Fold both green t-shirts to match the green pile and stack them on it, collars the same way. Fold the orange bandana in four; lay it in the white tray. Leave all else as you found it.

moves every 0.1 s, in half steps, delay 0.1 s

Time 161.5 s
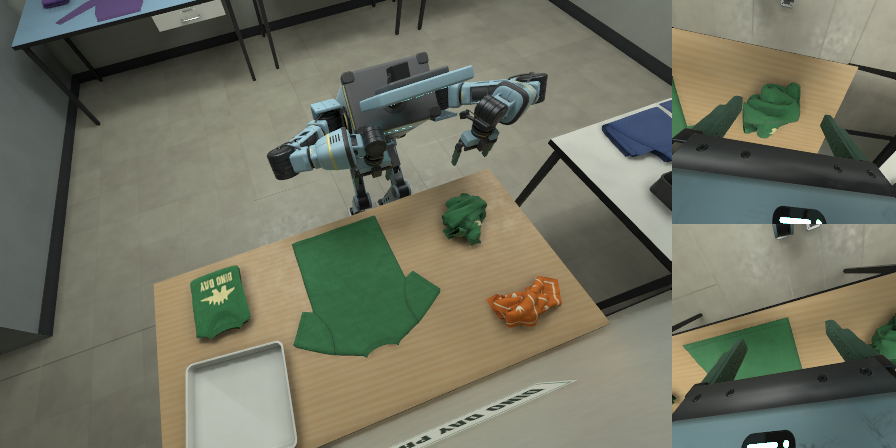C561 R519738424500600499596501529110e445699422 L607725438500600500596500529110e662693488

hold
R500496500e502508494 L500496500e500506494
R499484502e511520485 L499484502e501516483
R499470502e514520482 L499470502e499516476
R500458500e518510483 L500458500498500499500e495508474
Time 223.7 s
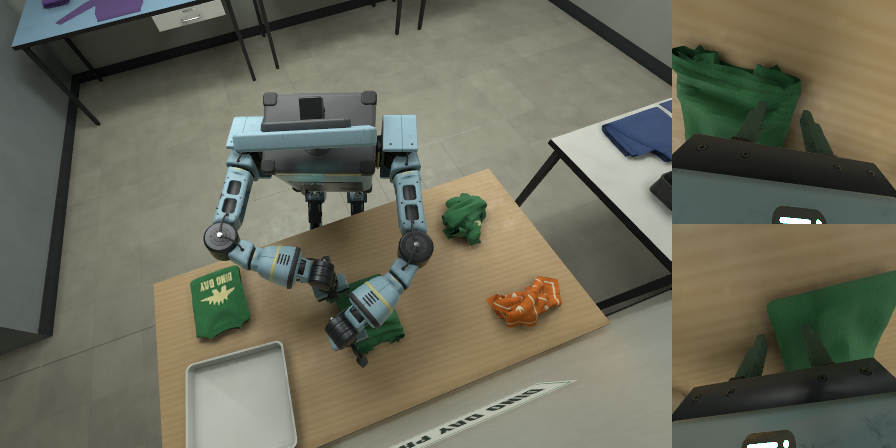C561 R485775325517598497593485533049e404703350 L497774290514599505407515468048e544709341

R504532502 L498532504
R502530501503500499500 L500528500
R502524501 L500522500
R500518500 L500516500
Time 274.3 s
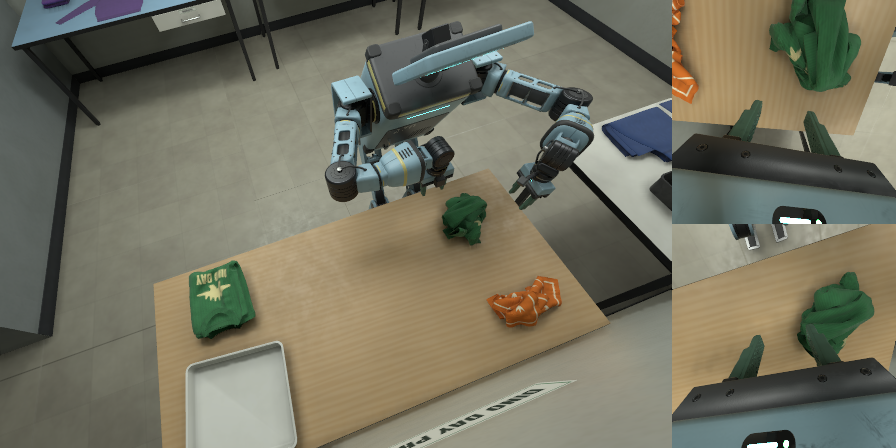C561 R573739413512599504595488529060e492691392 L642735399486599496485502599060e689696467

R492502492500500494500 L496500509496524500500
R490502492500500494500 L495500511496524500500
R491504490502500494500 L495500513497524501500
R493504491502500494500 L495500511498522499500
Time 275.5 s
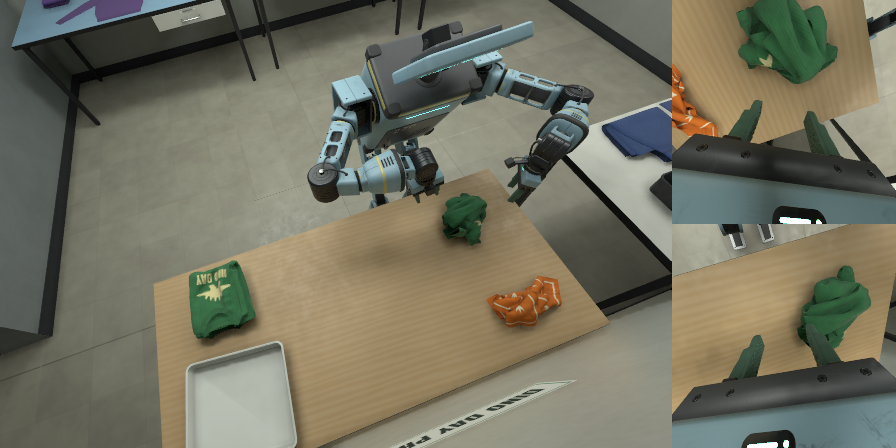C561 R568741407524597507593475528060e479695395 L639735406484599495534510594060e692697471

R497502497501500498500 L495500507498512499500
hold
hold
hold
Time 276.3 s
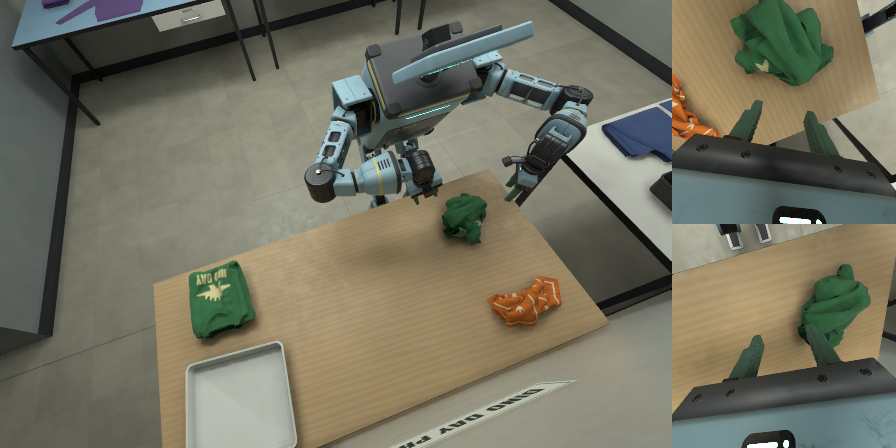C561 R567742407525597508592474528060e478695395 L637737406484599497532508595057e691697470

L488512493509482499500
L486514492509480499494
L484516491510478498500
L484516491512474498496
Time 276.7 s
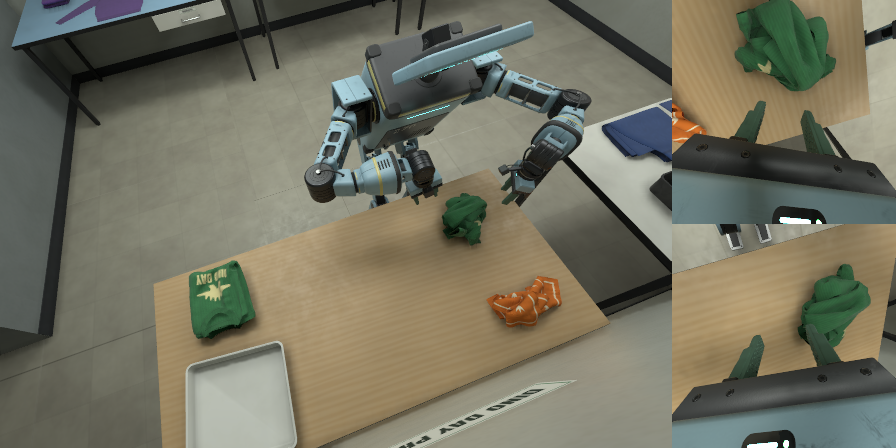C561 R567742407525597508592474528060e478695395 L634740404485599503515500599047e688698465

L483518489513472499500
L481520488513470499496
L478522486514468497500
L477522488514468497495
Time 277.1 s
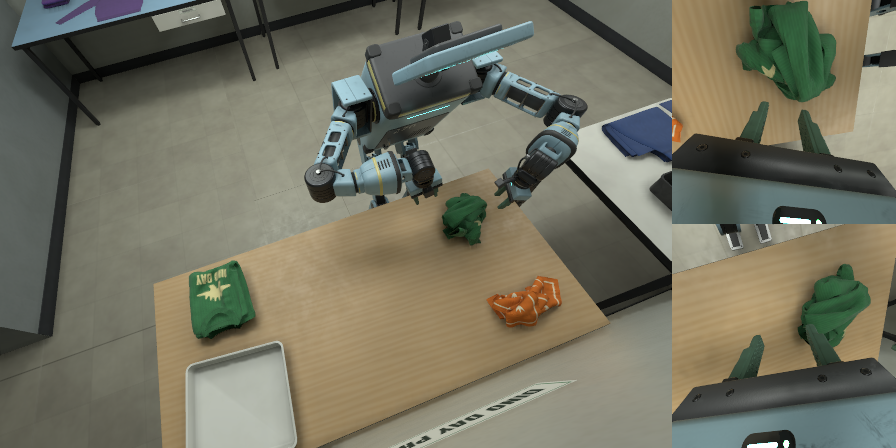C561 R567742407525597508592474528060e478695395 L629745402485598510491489599038e683699460

L477520488516468498500
L478520486516468498496
L478522486514468497500
L479522487513468499497
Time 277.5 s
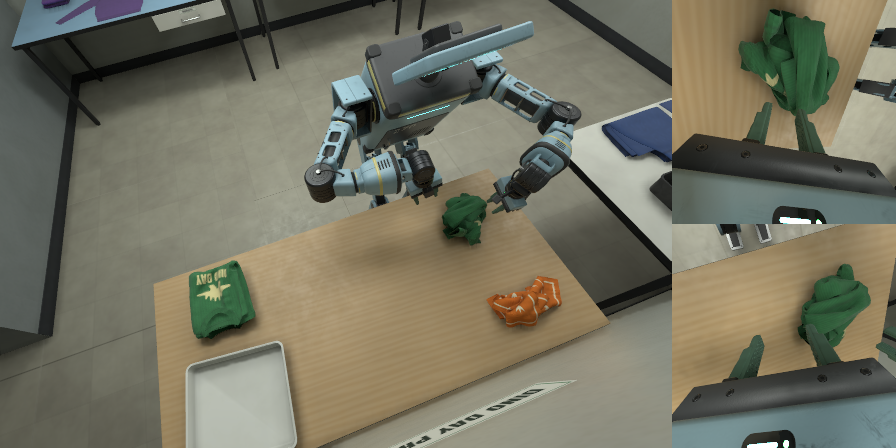C561 R567742407525597508592474528060e478695395 L625749399484597517470479593034e678702454

L481518488512470498500
L480516490512474498500
L482514491510478498500
L486514492509480499495
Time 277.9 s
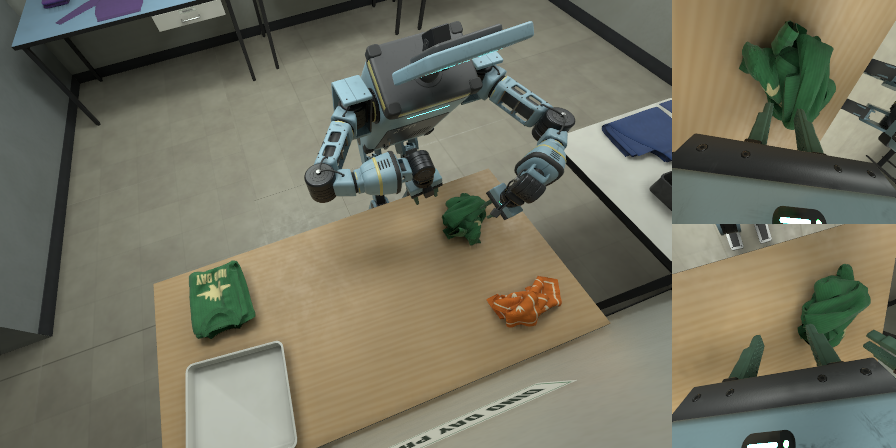C561 R567742407525597508592474528060e478695395 L621753397481596522452471583031e673704450

L488512493509480499500
L488512493507482499500
L490510494507486499500
L492508494504488500500
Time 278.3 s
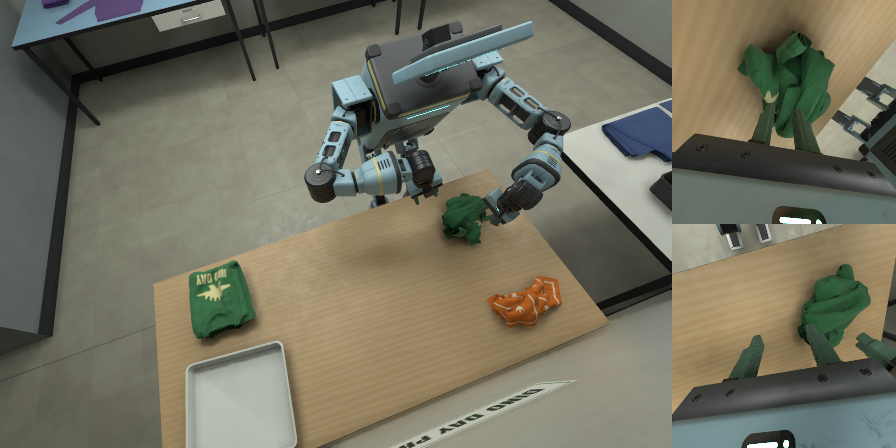C561 R567742407525597508592474528060e478695395 L618755395478594525441467573026e670705448

L495504496502492501500
hold
hold
L497506503
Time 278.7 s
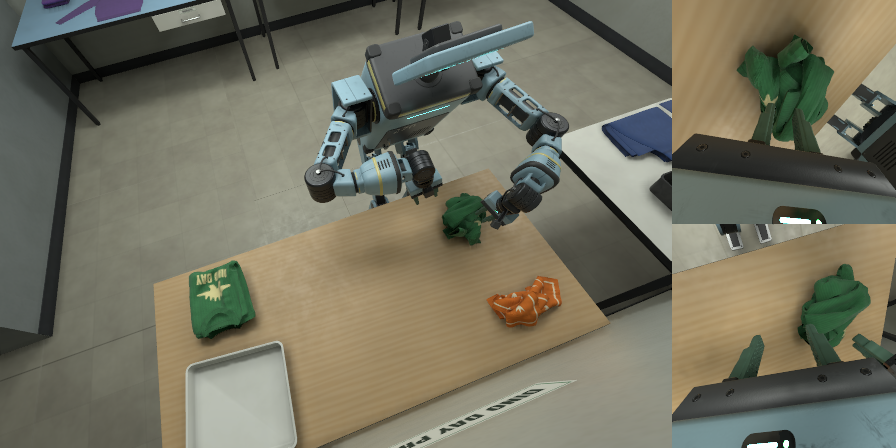C561 R567742407525597508592474528060e478695395 L618756395477594525438466571026e669706448

L492514508
L491524511e502504501
L490530513
L489534511
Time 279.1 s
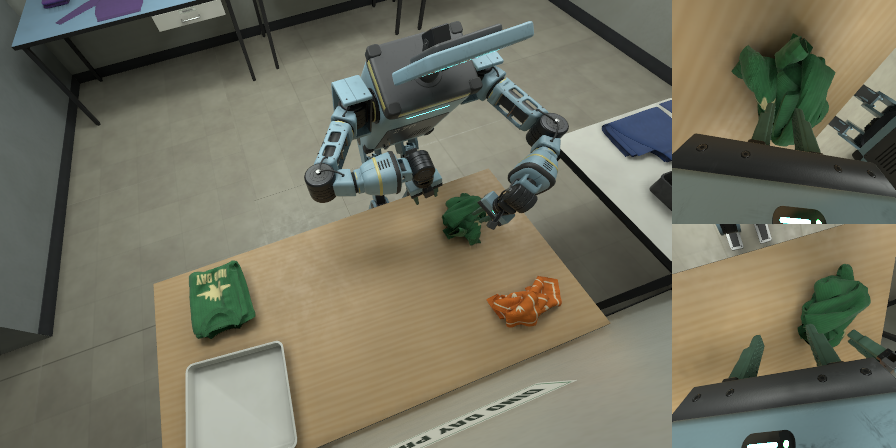C561 R567742407525597508592474528060e478695395 L616760397477594525439466571026e670707448

L492536510
L493528506
L496518505
L498510504500500500497
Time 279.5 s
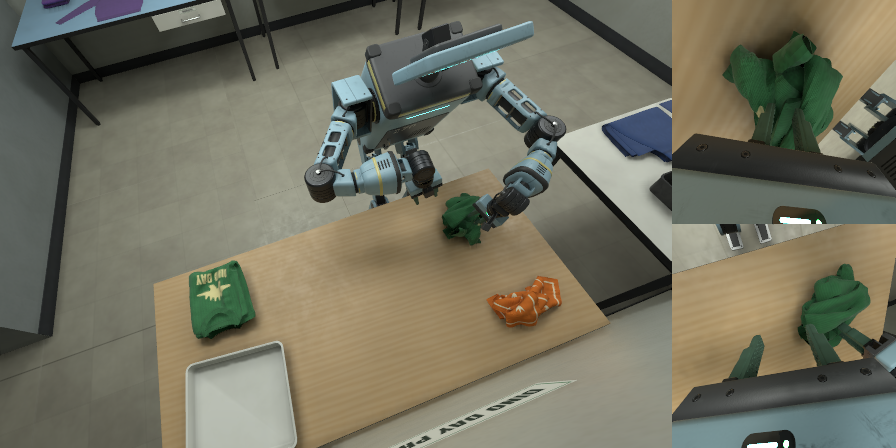C561 R567742407525597508592474528060e478695395 L614766398477594526438466571026e670710449

hold
hold
L501500498
hold
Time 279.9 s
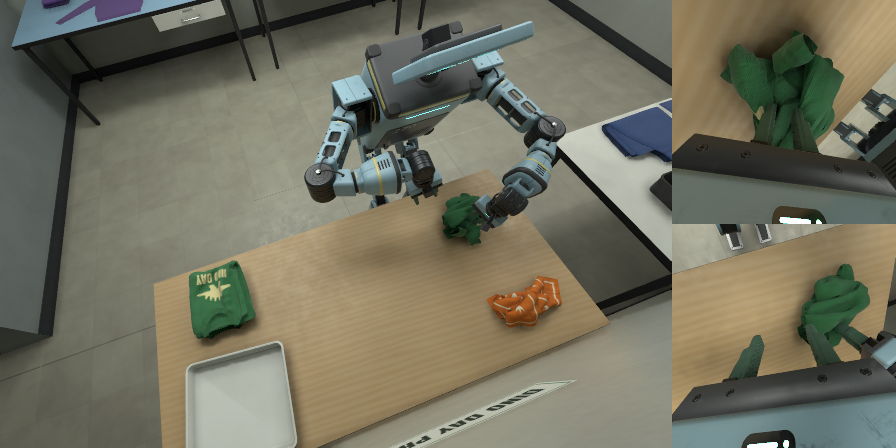C561 R567742407525597508592474528060e478695395 L614767398477594526438466571023e670710449

hold
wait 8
L499500502500500500492
L497500503500500500490
L496500505500500500492
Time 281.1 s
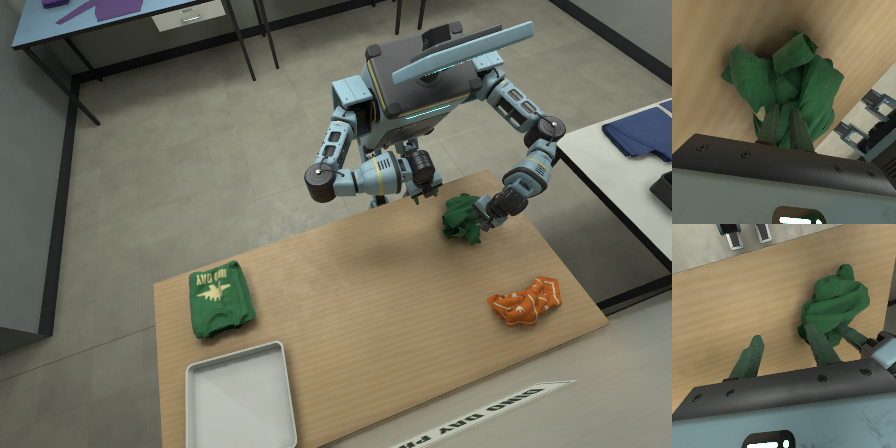C561 R567742407525597508592474528060e478695395 L614767399477594526438466571007e670710449

L496500505500500500494
hold
hold
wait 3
R489496495502508501500 L506488496496500498500
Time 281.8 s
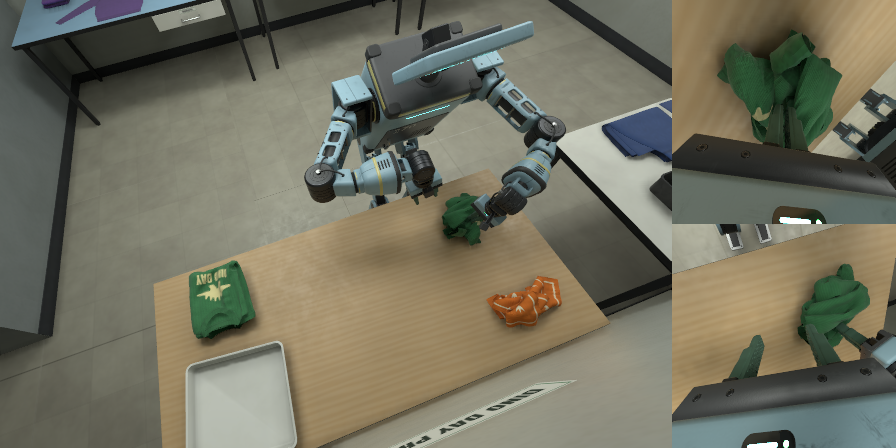C561 R567742407525597508592474528060e478695395 L614767399477594526438466571005e670710449

R477494493504514502500 L511474489493500497500
R471494492504518502500 L514466488491500496500
R471494492504518502500 L513466490491500496500
R472494490506518500500 L514464488490500498500
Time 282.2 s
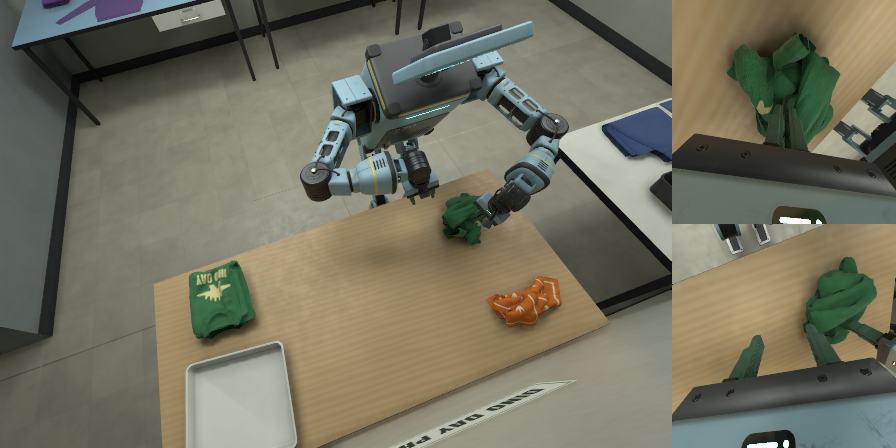C561 R562740405525597507595475516060e472695397 L616760397480596519438472573005e672706450

R472494490506520500500 L511464489490498498500
R473494493506520502500 L510460491491498496500
R473492493506520502500 L508456492491500496500
R473490491506520500500 L505454493489500500500
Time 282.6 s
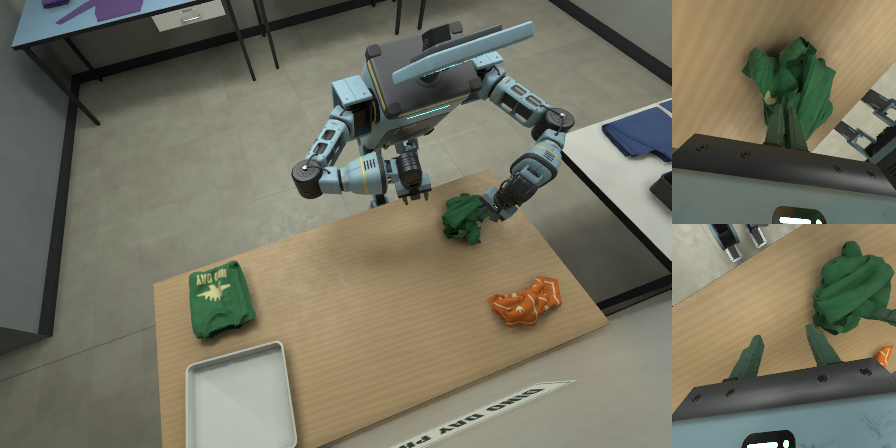C561 R556739403525597508597475502060e466695400 L618753395481597513436478574005e674702451

R475490492505522498500 L502452496486498503500
R477490493505522493500 L501446498484498506500
R475488492506522492500 L498438499483498510500
R473486491506522490500 L496432500480498511500
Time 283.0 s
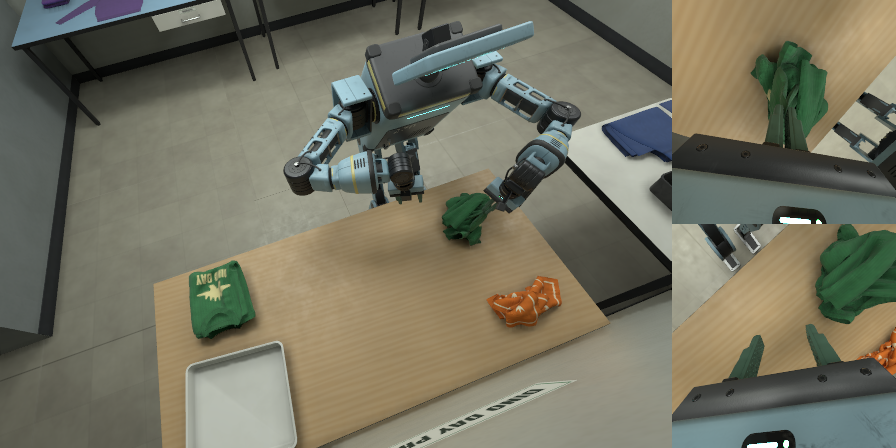C561 R551737402529595507595472485060e458695405 L619741395478598502436484575005e679697455

R473484493507524488500 L496426500480498511500
R473484493507524488500 L495420502480498511500
R473484491507526488500 L494416504479498513500
R475484492507526488500 L494414504479498515500e522468526
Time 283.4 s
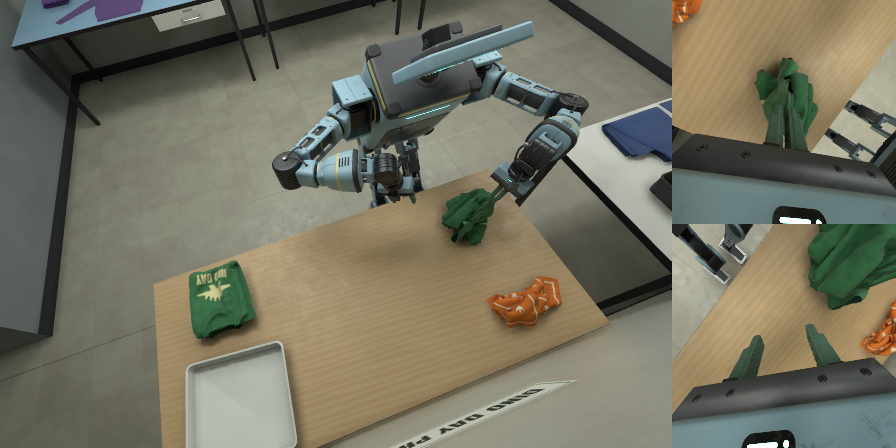C561 R545733400539592506587465466060e448695412 L618725395470594487436491576005e684692460

R476484495507526488500 L493416506479498515500e523472529
R481482494507528488500 L494416504477498514500
R485482494507528488500 L494418504477496514500
R491484496510528487500 L494424504479498513500
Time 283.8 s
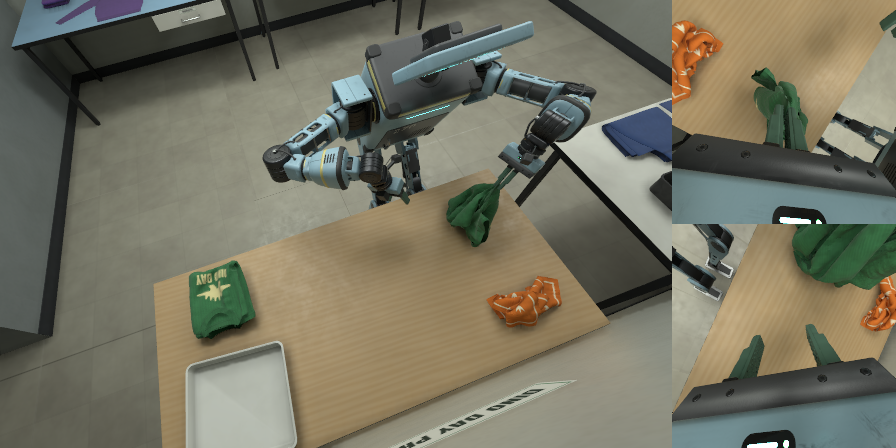C561 R540729398549587501573459445060e441695420 L616704396459586468435497576005e688687466

R496486498514528488500 L497430503482498512500
R498488499517526490500 L495436502487498510500
R500488500520524489500 L494442504492500510500
R500486500520524489500 L492446503494502510500
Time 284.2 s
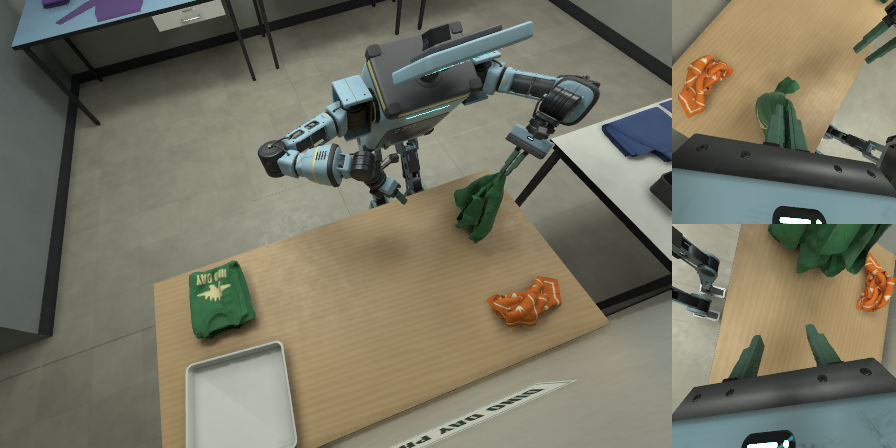C561 R539727398556583500558461429060e437696424 L615691397454579460434500575005e689684468

R498486499520526489500 L490450502492500510500
R500488500520526489500 L488454502492500510500
R499490502522524489500 L488454502492500510500
R500490500522522489500 L488454502492500510500
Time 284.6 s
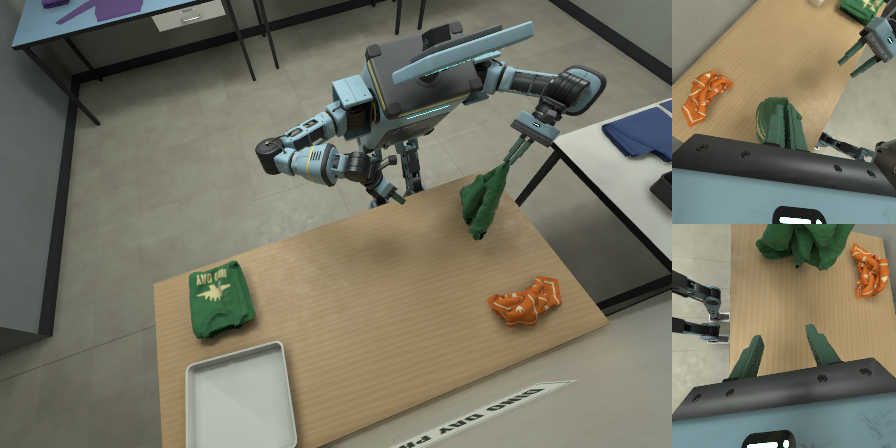C561 R539724398563578501540469414060e435696427 L613680398448573456435500576005e688681468

R500490500520524489500 L488456502492500508500
R502488501517524490500 L489458500492500508500
R502488501517522490500 L489456500492500508500
R501490498519522491500 L491456501492500508500e497482503
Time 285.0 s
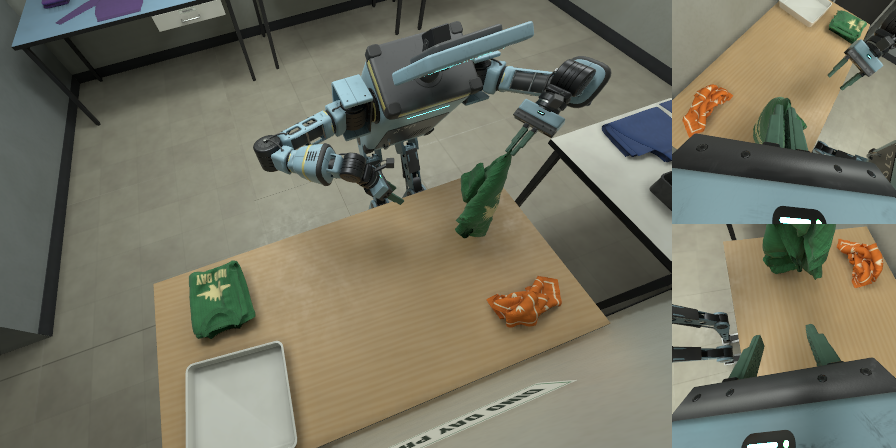C561 R539721398569572500521480404060e433696430 L610670398444567451435500576005e687679467

R501490498519522491500 L491456501492500508500
R500490500516520492500 L491454501494500508500
R500490500515518491500 L492450499494500508500
R498492499515518491500 L492450499492500508500
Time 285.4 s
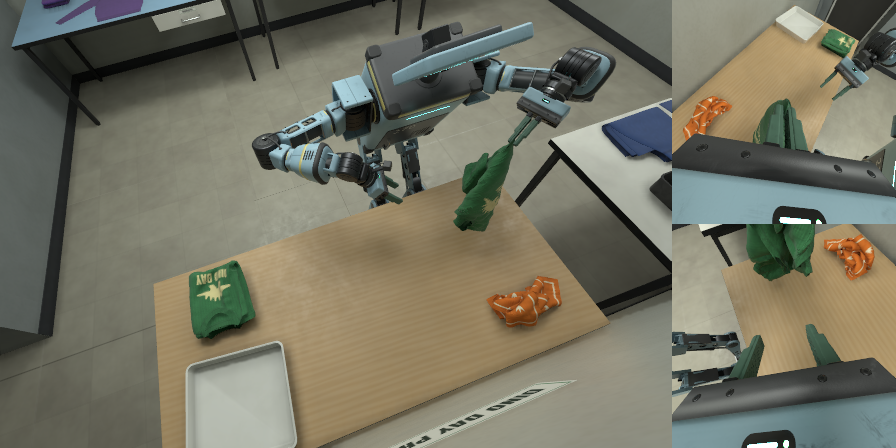C561 R539719398574567498503493400060e431696433 L608659398440560448435500576005e686675467

R500492500515518491500 L494450500492500508500
R500492500507512488500 L494446500492500510500
R500490500502506486505 L494442498491500511500
R500490500500504485500 L494440498491500511500
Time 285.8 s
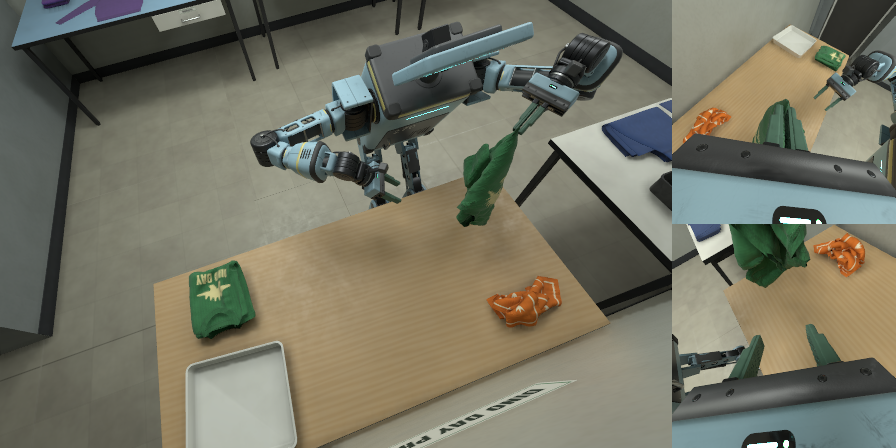C561 R539717398579561495493500400062e429696437 L607649398436554445435500576005e684672466

R500490500497504486500 L496438498491500511500
R500492500497504486500 L496436498489500511500
R498492499499504487504 L496436498490500509500
R498492499498502488500 L496436498492500510500
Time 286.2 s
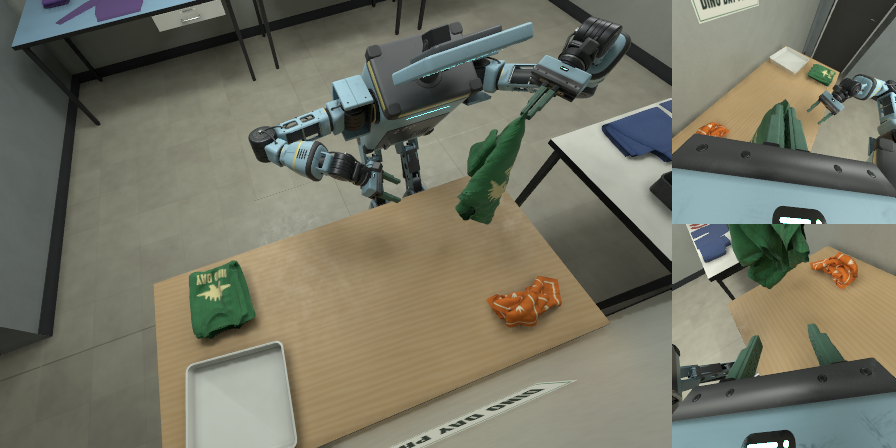C561 R539715398585551491490500401069e427696441 L606633397432544441435500576005e681667465

R500492500498502488500 L496436498492500510500
R500492500499504487500 L496436498492500510500
R500492500500504489500 L496440498492500510500
R500494500500502494500 L498462499
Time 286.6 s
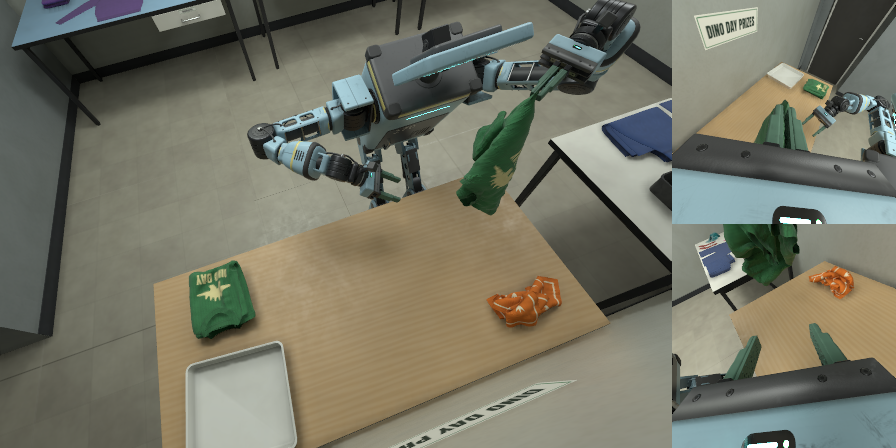C561 R539713398589543489488500401069e425696445 L605620397429535439435500576005e677662464

R500498500
L501500498499498502500
hold
hold
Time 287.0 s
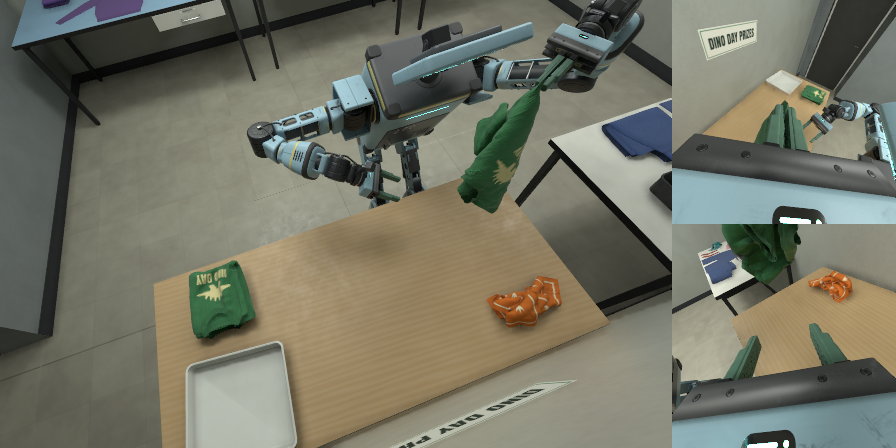C561 R539713398590543489488500401069e425696445 L605618397429534438434500576005e677662464

hold
hold
hold
hold
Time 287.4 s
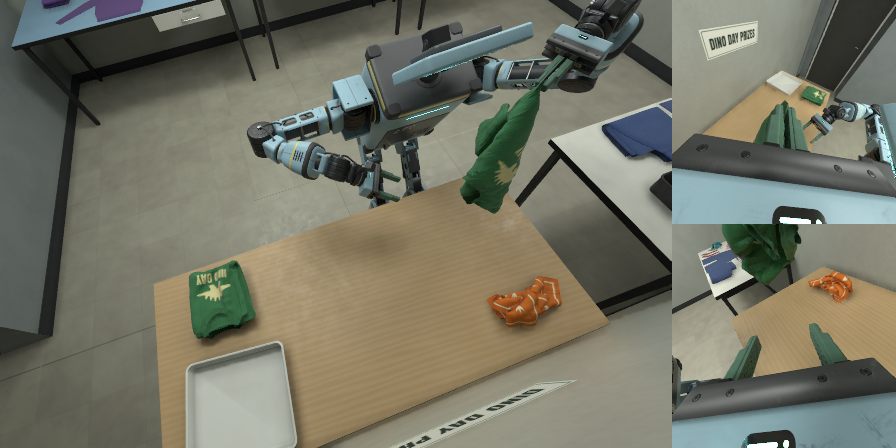C561 R539713398590543489488500401069e425696445 L605618397429534438434500575005e677662464

hold
hold
hold
hold
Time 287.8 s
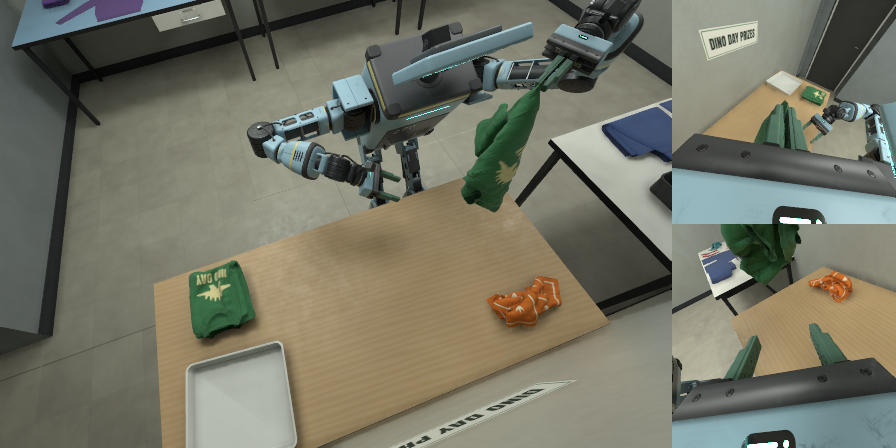C561 R539713398590543489488500401069e425696445 L605618397429534438434500575005e677662464

hold
hold
hold
hold
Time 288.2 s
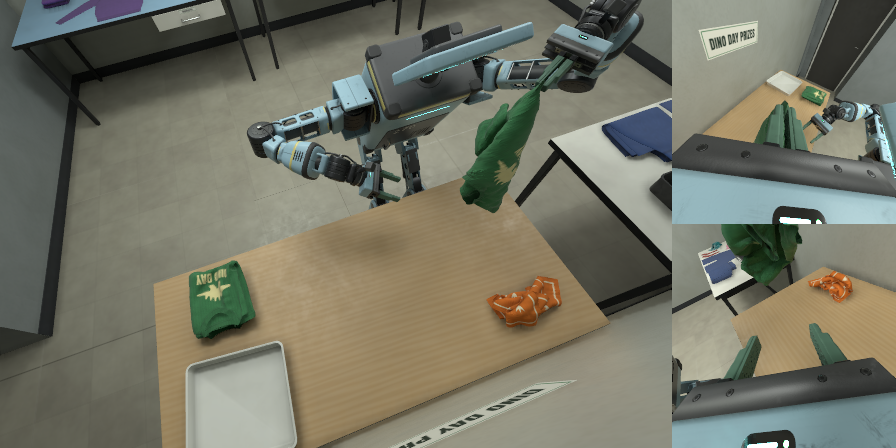C561 R539713398590543489488500401069e425696445 L605618397429534438434500575005e677662464

hold
hold
hold
hold
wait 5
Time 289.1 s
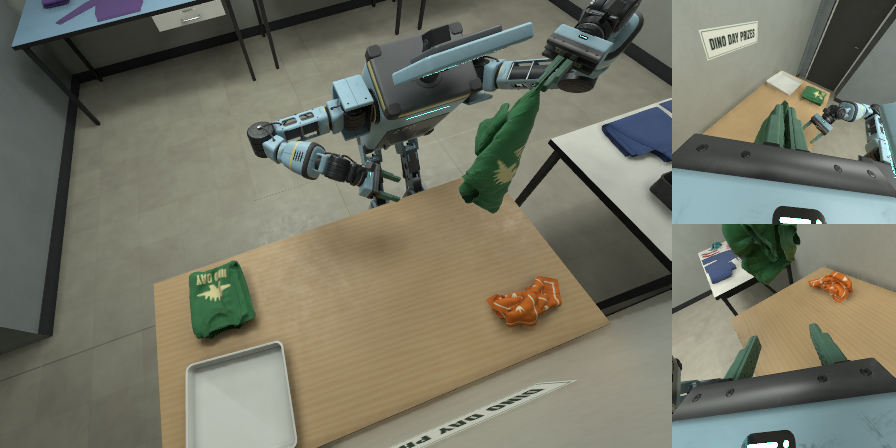C561 R539713398590543489488500401069e425696445 L605618397429534438434500575005e677662464

B500498500
B500495500
B500492500
B500489500
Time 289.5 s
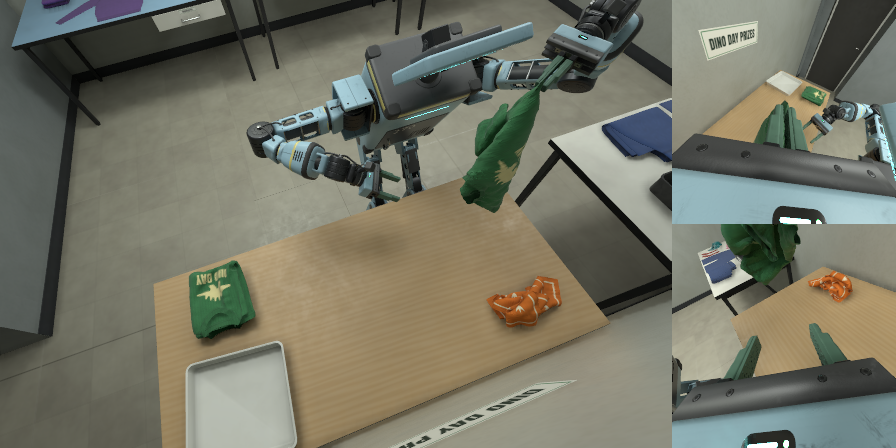C561 R538713397590543489488500401069e423696444 L604618396429534438434500575005e675662463

B500485501
B500482501
B500480500
B500478500
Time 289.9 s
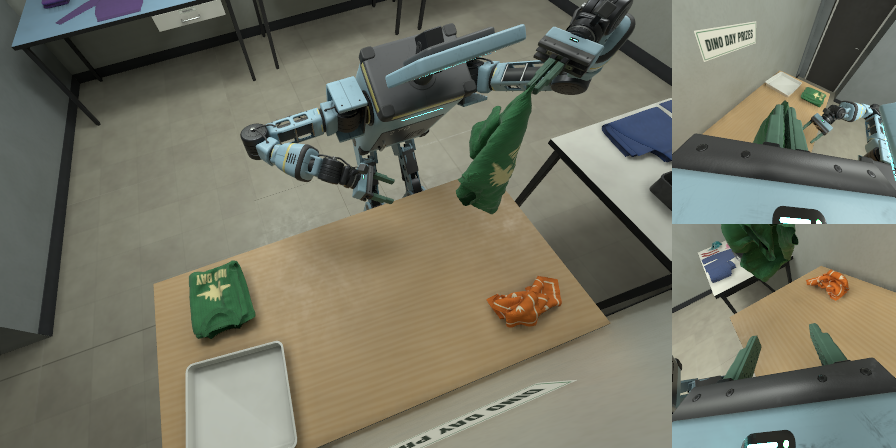C561 R532713395590543489488500401069e417696442 L598618394429534438434500575005e668662461

B499475501
B499472501
L497498501 B500470500
B500469500
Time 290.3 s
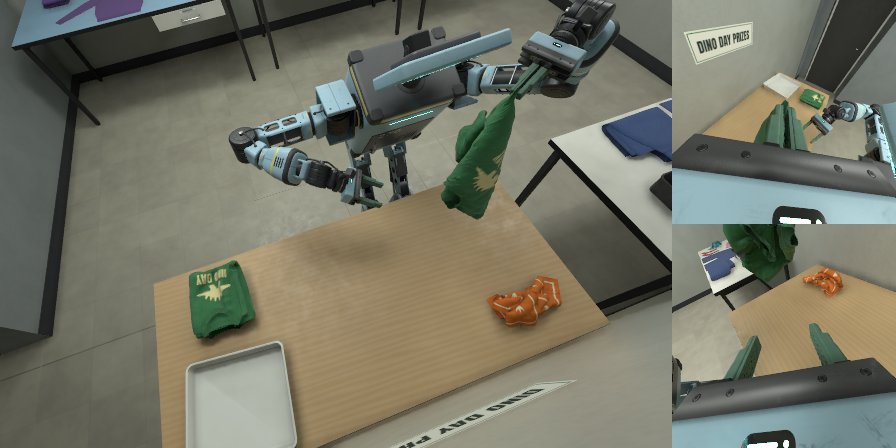C561 R520713391590543489488500401069e405696438 L585618391429534438434500575005e657662458

B500467501
B500465501
B500464501
B500463501
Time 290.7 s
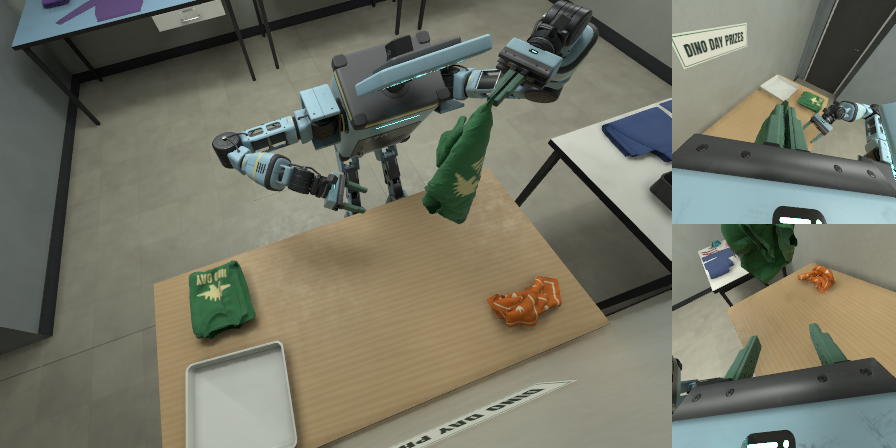C561 R508713387590543489488500401069e391696432 L573618386429534438434500575005e643662453

B500462501
B499461501
B499461501
B500461501
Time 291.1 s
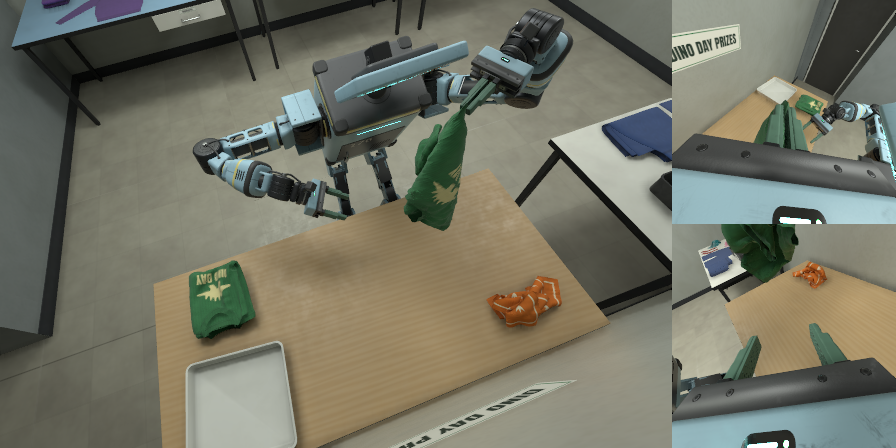C561 R492713381590543490488500401069e375696427 L558618381429534438434500575005e627662448

B500461500
B500461500
B500462501
B500464501
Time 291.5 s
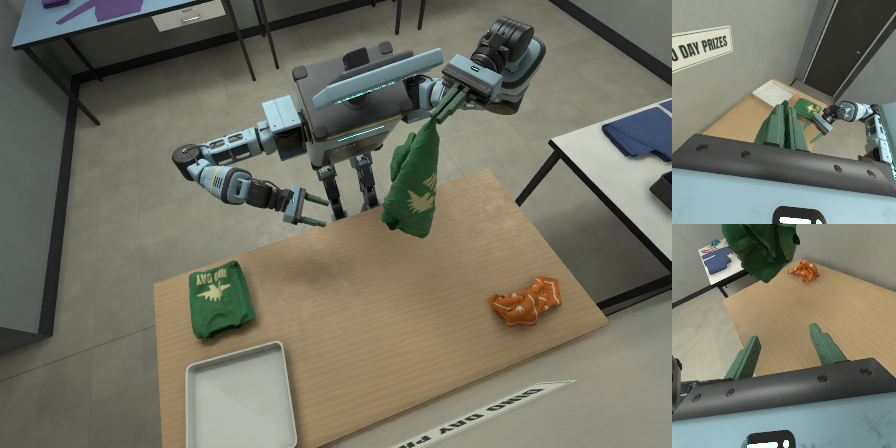C561 R476713375590543490489500401069e359696421 L542618375430534438434500575005e611662442

B499465501
B499466501
B500467501
B500469500
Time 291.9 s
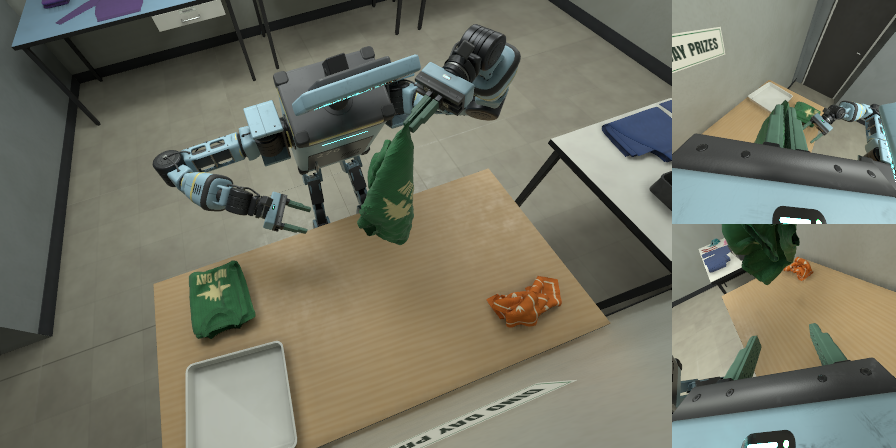C561 R460713370590543490489500401069e345696415 L526618370430534437433500575005e597662438

B500471500
B500474501
B500476501
B500479501
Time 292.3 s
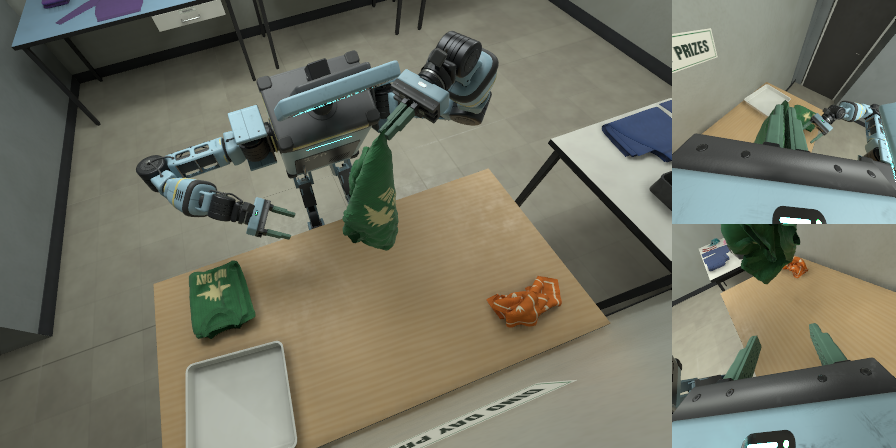C561 R449713366590543490489500401069e334696411 L515618366430534437433500574005e586662434

B500481500
B500484500
B500487500
B500490500
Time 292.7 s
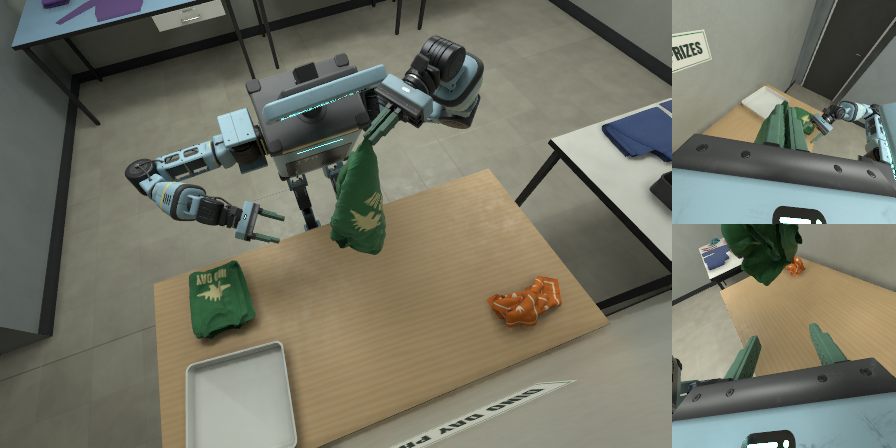C561 R443713363590542490489500401069e328696408 L509618363430534437433500574005e579662431

B499493500
hold
hold
hold
